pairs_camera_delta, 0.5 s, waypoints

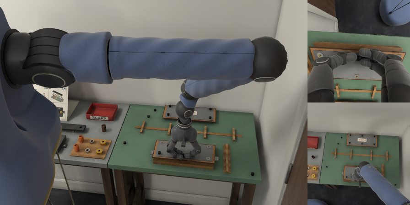R 131 241 1474, 3 81 58, -99 -7 15, 6, tips 0 -16 159, 15 10 159, -15 14 161. Base. Camera 1909, -3 -82 -57

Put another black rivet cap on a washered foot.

position x=+0 y=+0 z=+0 grip=+9 thumb thumb_x=+0 thumb_y=-4 thumb_z=+0 index index_x=+0 index_y=+7 index_z=+1 middle middle_x=+0 middle_y=+3 middle_z=-1 | base forward=+0 left=+1 turn_left=+0.0
